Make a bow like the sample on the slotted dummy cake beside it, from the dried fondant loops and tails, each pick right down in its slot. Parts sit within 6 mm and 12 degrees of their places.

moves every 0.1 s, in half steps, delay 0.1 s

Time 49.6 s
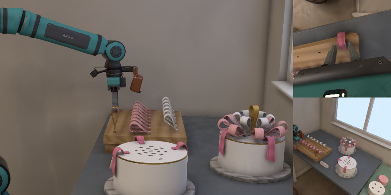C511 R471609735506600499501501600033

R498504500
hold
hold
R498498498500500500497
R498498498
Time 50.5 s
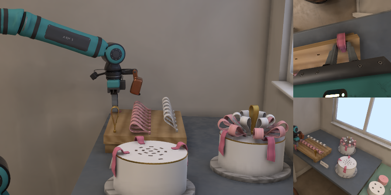C511 R471610735506600500501500600024

R498498500500500500497
hold
R500498500500500498497
hold
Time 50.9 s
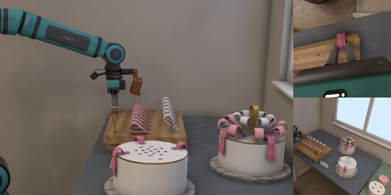C511 R471610735506600500501500600021

R498486500500500500497
R496464498500500500497
R494436498500500500497
R492412500500500500497
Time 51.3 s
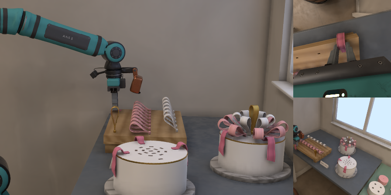C511 R471605735506600500501500600021

R494394492500494500500
R500376478500484500497
R510374446500472500500
R519388404500462502500
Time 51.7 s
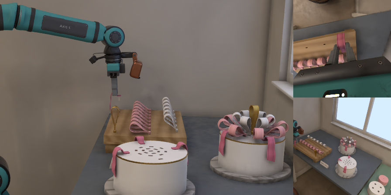C511 R471587732506600500495500600020

R529416367500454502500
R533444343500452502500
R536466332498450502500
R537482326498450501500
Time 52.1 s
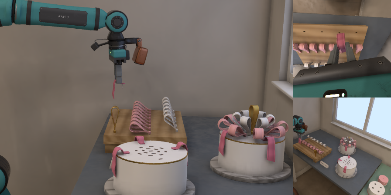C511 R476576710505600502469499595020

R537490325497450501500
R539496324497450501500
R536498324497450501500
R537500323497450501500
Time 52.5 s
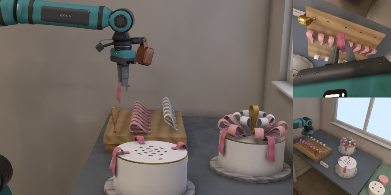C511 R482575682503600503444500583020

R537500323497450501500
R538500324497450500500
R538500325497450500500
R538500324497450500500
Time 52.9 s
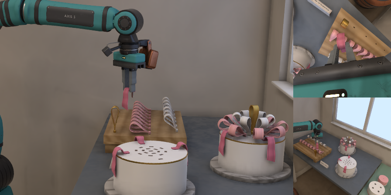C511 R489575654502600503424500565020

R539500323496450501500
R539500323496450501500
R538502325496450500500
R538502325496450500500
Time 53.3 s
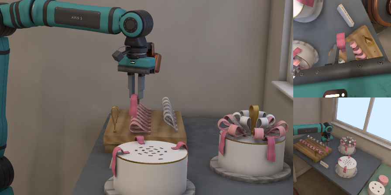C511 R495575626501600503409500541020

R538500325496450500500
R538500326496450501500
R538500324498450501500
R538500326498450500500
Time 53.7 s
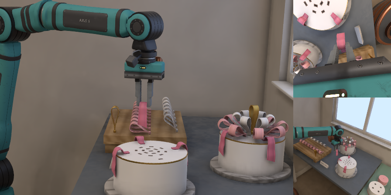C511 R502575598500600502401500514020

R539500325498450500500
R538500327496450500500
R538500330496452500500
R535502340496454500500
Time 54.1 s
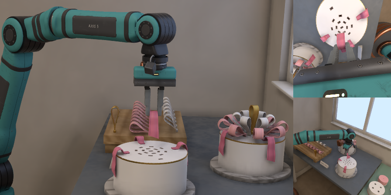C511 R508575570500600501401500486020

R529506361496460499500
R522512392498468500500
R515510429498478499500
R507506464
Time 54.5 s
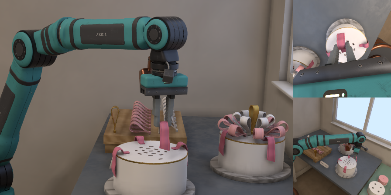C511 R513577550500600501406500467020

hold
R498498499
hold
hold
hold
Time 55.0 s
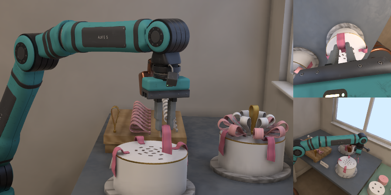C511 R513577549500600500406500465020

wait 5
R497496503
hold
hold
R497518503
R497542501
R497564501
R497570501
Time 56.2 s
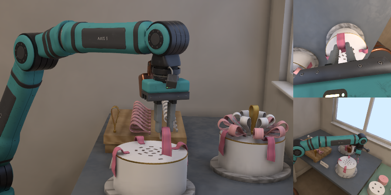C511 R513581549500600500406500465020

R497560501
R497546503
R497534503
R497528501
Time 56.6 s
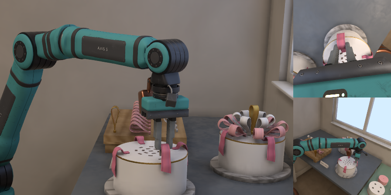C511 R513591549500600500406500465020

R497526501
R497524501
R497516501
hold
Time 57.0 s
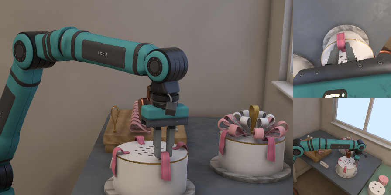C511 R513596549500600500406500465020

hold
hold
R497498501500500500513
hold
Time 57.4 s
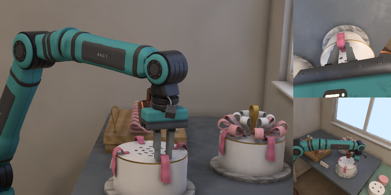C511 R513597549500600500406500465020

hold
hold
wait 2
R499472502500502500500
R497448509500508500500
